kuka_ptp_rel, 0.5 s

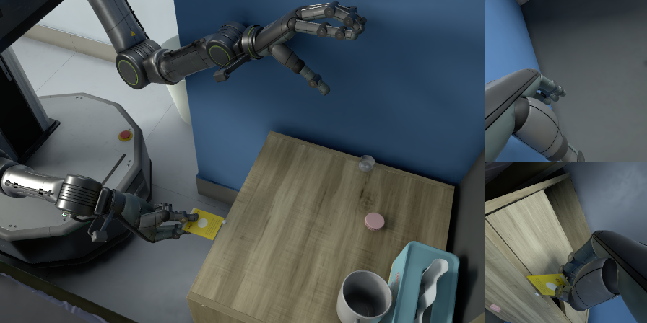R joints -2 -6 112 21 -65 143, 601 -146 -10, 86 51 -3, 0 -6 -100, 0, tips 18 43 148, 28 60 149, 8 60 149, -12 49 70, -26 48 64. L joints 32 -10 97 -13 -12 6, 816 65 350, 97 -16 -20, -21 0 -98, 114, tips 18 13 147, 25 -124 148, 5 -125 149, -15 -125 145, -33 -123 122. Torso joints 421. Camera 898 -552 842, -24 56 -79, 92 38 0

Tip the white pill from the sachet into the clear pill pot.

R: PTP_REL {A1 0.39, A2 0.05, A3 -0.46, A4 -0.07, A5 0.15, A6 0.13}
